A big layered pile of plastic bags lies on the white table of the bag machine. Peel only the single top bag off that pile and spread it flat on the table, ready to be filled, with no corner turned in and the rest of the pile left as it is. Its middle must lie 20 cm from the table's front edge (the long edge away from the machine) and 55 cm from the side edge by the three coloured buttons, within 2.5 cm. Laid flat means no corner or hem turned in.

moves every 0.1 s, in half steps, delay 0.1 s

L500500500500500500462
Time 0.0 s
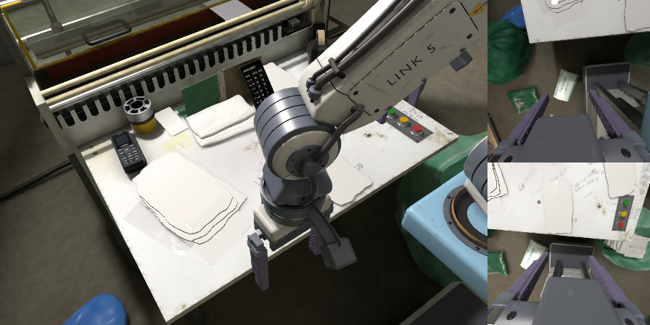C548 R569638406500600500584500555080e624527392 L507627317500600500584500554080e565520329

L495504510
L488510525500498500500
L474522546500496500500
L464532567500492500500
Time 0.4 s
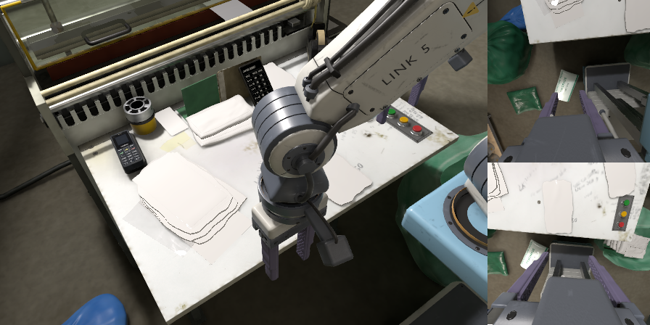C548 R569638406500600500584500554080e624527392 L506629320500600500584500555042e563521329

L452542586500490500500
L445550602500488500500
L440556611502488500500
L438562617502488500500
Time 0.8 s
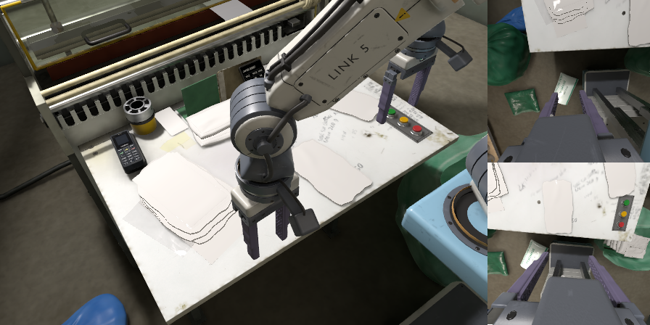C548 R569638406500600500584500554080e624527392 L498636333500600499581500559042e553524333

L438566617502488502500
L438570617500488502500
L438574613500488502500
L440580611502488500500
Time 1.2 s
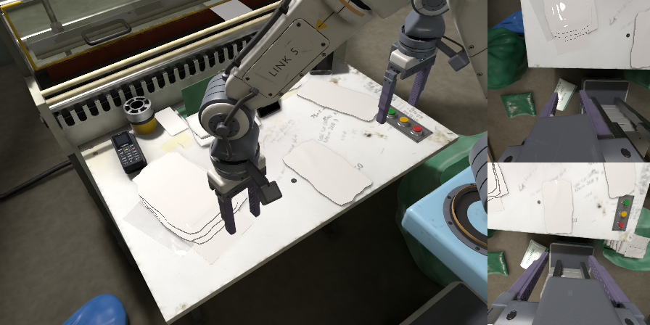C548 R569638406500600500584500554080e624527392 L488646351500600499577500564042e539531341

L442586607502488500500
L445592606502490500500
L447598600500492500500
L447602596500492502500
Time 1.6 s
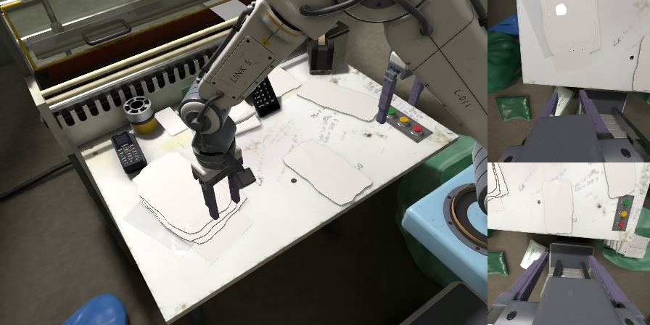C548 R569638406500600500584500554080e624527392 L480657365501600500573500568042e529539348

L450606592502492502500
L452608590502494502500
L454606584502494500500
L459598575
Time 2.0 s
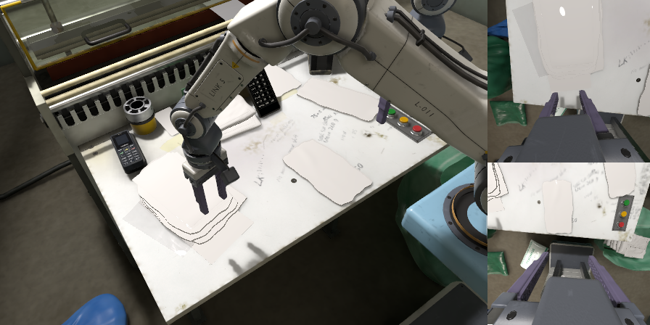C548 R569638406500600500584500554080e624527392 L472673378500600500571500571042e519554358

L467586561500496500500
L474570550500496502500
L481554538
L485540529
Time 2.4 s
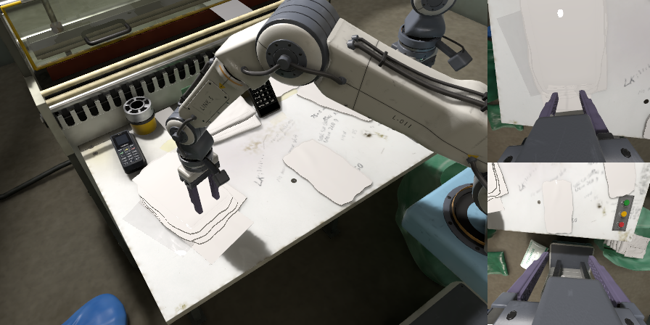C548 R569638406500600500584500554080e624527392 L466687389500600499569500573042e512572366

L490526519
hold
hold
hold
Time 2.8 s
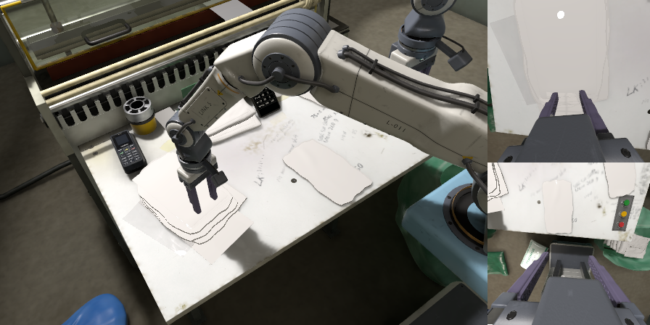C548 R569638406500600500584500554080e624527392 L465690391500600500569500573042e511575368

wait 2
L498504500
L496508502
L494512501502500500500
L494514503
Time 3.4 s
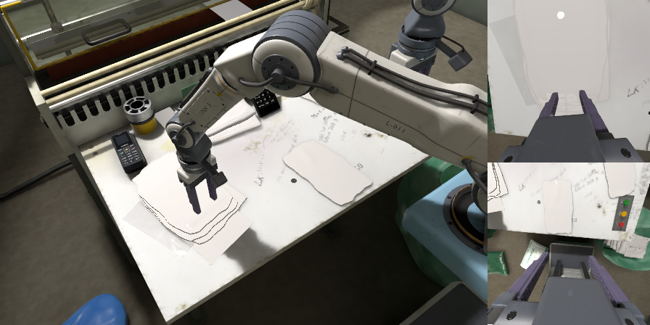C548 R569638406500600500584500554080e624527392 L464692391500600500569500573042e511577368

L494514503
L496514504
L498512502
L498512500
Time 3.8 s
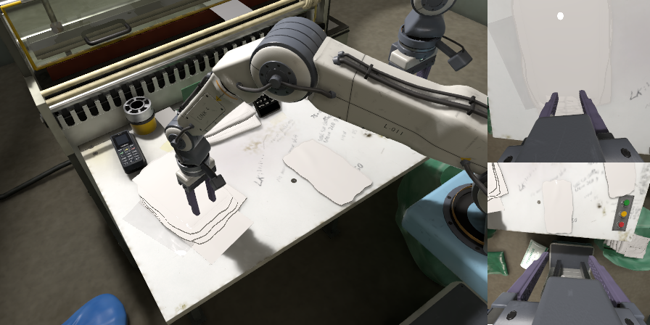C548 R569638406500600500584500554080e624527392 L463693392500600500569500573042e511578368

L498510500
L500510500
L500510500
L500510500
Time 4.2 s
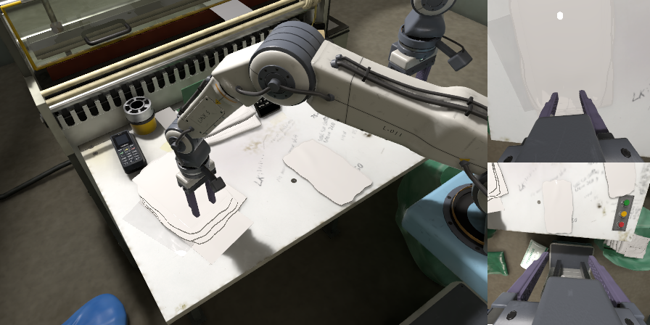C548 R569638406500600500584500554080e624527392 L463695392500600501569500573042e510580368

L500510500
L500510500
L502510500
L500500500
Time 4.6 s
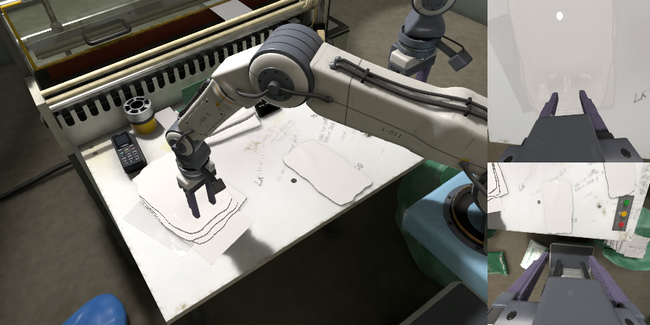C548 R569638406500600500584500554080e624527392 L463696392500600501569500573042e510581368

hold
hold
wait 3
L502498500
L502496500500500500497
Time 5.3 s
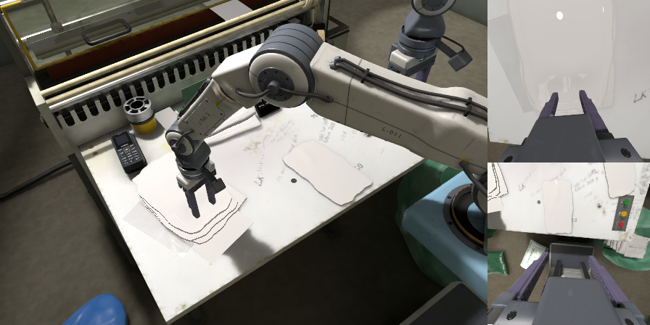C548 R569638406500600500584500554080e624527392 L463696392500600501569500573042e510581368

hold
L500498500500500500497
L500500500500500500497
L500500500500500500497
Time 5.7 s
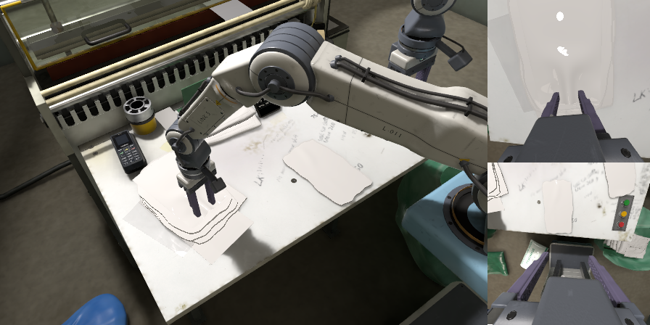C548 R569638406500600500584500554080e624527392 L463695392500600501569500573036e510580368

L500500500500500500497
L500500500500500500497
L500500500500500500497
L500500500500500500497
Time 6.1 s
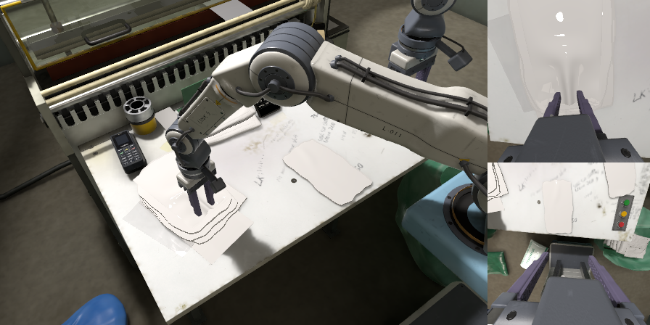C548 R569638406500600500584500554080e624527392 L463695392500600501569500573031e510580368

L500500500500500500497
L500500500500500500497
L500500500500500500497
L500500500500500500497
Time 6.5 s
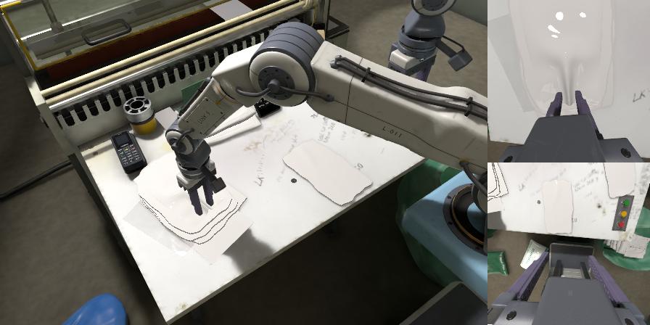C548 R569638406500600500584500554080e624527392 L463695392500600501569500573026e510580368

L500500500500500500497
L500500500500500500497
L500502500500500500497
L500502500500500500497
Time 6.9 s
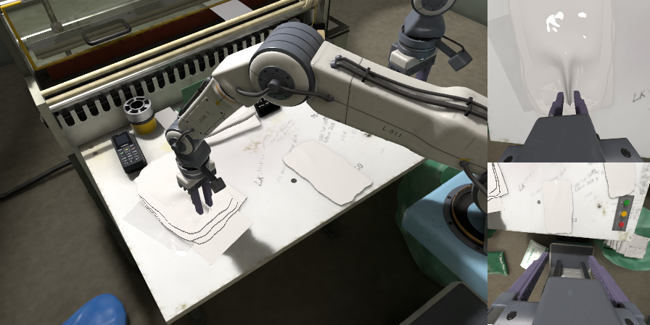C548 R569638406500600500584500554080e624527392 L463695392500600501569500573019e510580368

L500502500500500500497
L500500500500500500497
L500500500500500500497
L500500500500500500497
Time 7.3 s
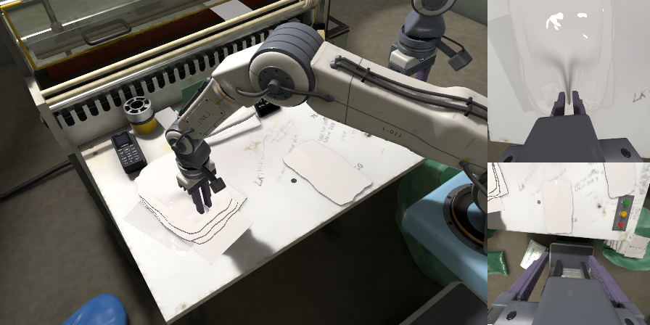C548 R569638406500600500584500554080e624527392 L463696392500600501569500573013e510580368

L500500500500500500497
L500500500500500500497
hold
L500500500500500500497
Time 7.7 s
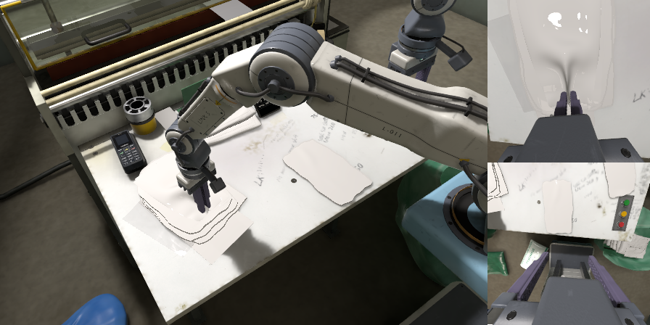C548 R569638406500600500584500554080e624527392 L463695392500600501569500573006e510580368

hold
hold
hold
L500486500500500498500
L500468502498500498506
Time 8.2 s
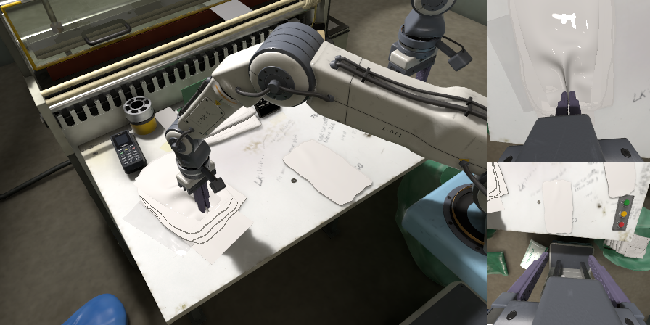C548 R569638406500600500584500554080e624527392 L463695392500600501569500573003e510580368

L496442504
L494420505500500500506
L489396509500500500500
L485378513
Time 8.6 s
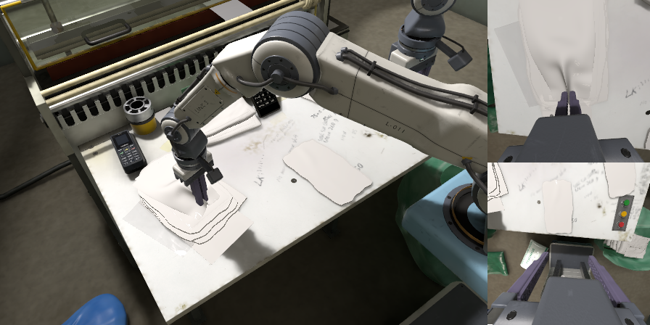C548 R569638406500600500584500554080e624527392 L462687392500600500569500573004e511576368

L482368525
L485366537500502500500
L497374556500506498500
L514384569500510500500
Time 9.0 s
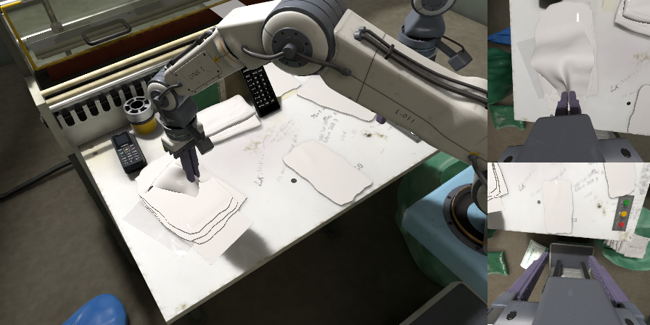C548 R569638406500600500584500554080e624527392 L460665397500600500569500572004e516565367

L545404578500516500500
L574424577500520500500
L603450567500522500500
L617472558500520498500
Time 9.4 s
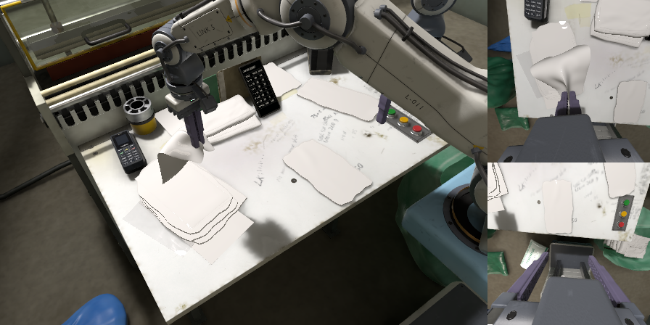C548 R569638406500600500584500554080e624527392 L466653407500600500575500567004e521560370

L618490548500518498500
L611500544500516498500
L595504538500514500500
L579506533500512500500
